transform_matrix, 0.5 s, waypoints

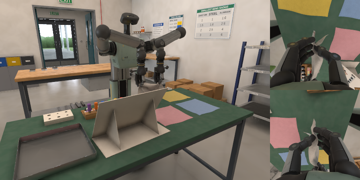R 429 -83 183, -2 0 -100, -100 0 2, 1, tips 0 -7 143, 23 5 145, 0 12 147, -23 7 145. L 432 100 180, -2 0 -100, 100 -1 -2, 0, tips 0 6 143, 23 -9 145, 0 -12 146, -23 -7 145. Base. Camera 1500 -772 537, -82 49 -30, 51 86 0
right matrix: 0.000 -1.000 -0.021 0.429 -1.000 0.000 0.004 -0.083 -0.004 0.021 -1.000 0.183; gripper: 0.001; thumb: 0.000 -0.007 0.143; index: 0.023 0.005 0.145; middle: 0.000 0.012 0.147; ring: -0.023 0.007 0.145
left matrix: 0.009 1.000 -0.024 0.432 1.000 -0.009 0.002 0.100 0.002 -0.024 -1.000 0.180; gripper: 0.000; thumb: 0.000 0.006 0.143; index: 0.023 -0.009 0.145; middle: 0.000 -0.012 0.146; ring: -0.023 -0.007 0.145
base: 0.000 0.000 0.000

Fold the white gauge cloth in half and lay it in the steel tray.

right matrix: 0.000 -1.000 0.009 0.438 -1.000 0.000 0.003 -0.087 -0.003 -0.009 -1.000 0.185; gripper: 0.000; thumb: 0.000 -0.002 0.141; middle: 0.000 0.005 0.145; ring: -0.023 0.006 0.145
left matrix: 0.009 1.000 0.000 0.440 1.000 -0.009 0.001 0.097 0.001 0.000 -1.000 0.182; thumb: 0.000 0.001 0.141; index: 0.023 -0.006 0.145; middle: 0.000 -0.007 0.145; ring: -0.023 -0.007 0.144
